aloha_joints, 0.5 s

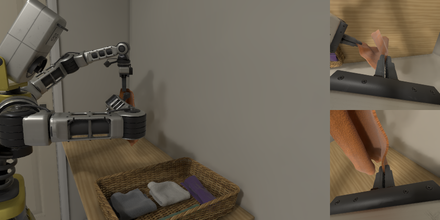R joints 89 21 -88 105 -131 55 45, 514 80 235, 61 53 -60, 72 -67 14, 3. L joints 126 23 -106 61 112 -106 15, 524 187 391, 6 10 -99, 35 93 11, 4. Torso joints 447. Base. Camera 53 -903 532, 55 81 -21, 83 -55 4
[2.199, 0.396, -1.844, 1.057, 1.962, -1.846, 0.262, 0.04, 1.560, 0.374, -1.530, 1.827, -2.290, 0.965, 0.782, 0.03, 0.447, 0.000, 0.000, 0.000]

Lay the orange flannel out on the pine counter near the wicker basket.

[2.158, 0.408, -1.813, 1.098, 1.905, -1.786, 0.016, 0.00, 1.683, 0.418, -1.551, 1.744, -1.938, 1.013, 0.423, 0.00, 0.450, 0.000, 0.000, 0.000]
